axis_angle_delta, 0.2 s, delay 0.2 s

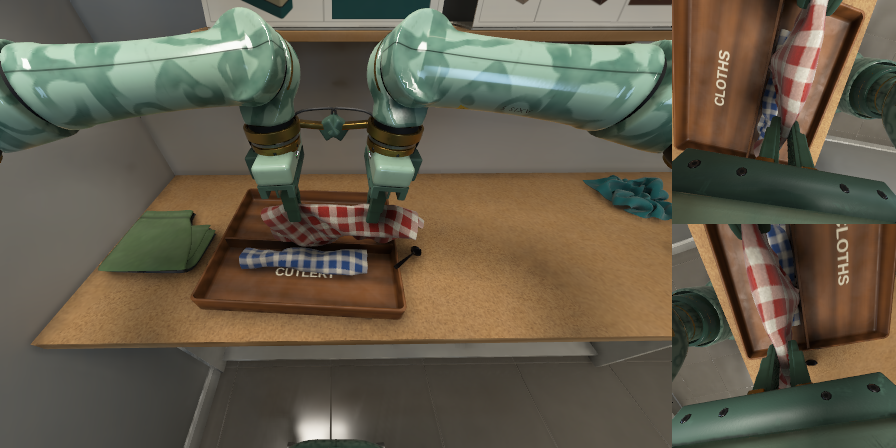R 479 -62 1004, 0 8 -100, 100 -1 0, 13. L 481 71 1004, 0 -7 -100, -100 1 0, 11. Base. Head 0 46. Camera 194 0 1267, 70 0 -72, 0 -100 0

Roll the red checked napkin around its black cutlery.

right position: 0.0 0.0 0.0; gripper: 1.1
left position: 0.0 0.0 0.0; gripper: 0.9
base: 0.0 -1.6 0.0
